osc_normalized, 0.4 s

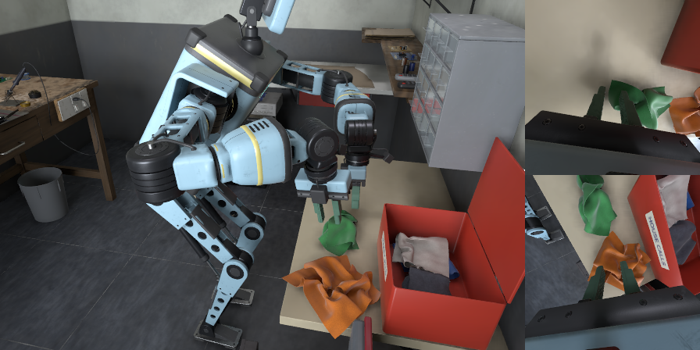R 420 -412 161, 20 14 -97, 97 -19 17, 28. L 485 -174 61, 7 -11 -99, 0 -99 11, 26. Base. Camera 430 -1146 672, -19 85 -49, 97 22 0

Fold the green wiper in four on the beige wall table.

[0.000, 0.000, 0.000, 0.000, 0.000, 0.000, 0.49, -0.013, -0.035, -0.208, 0.000, 0.000, 0.000, 0.53, 0.000, 0.000, 0.000]
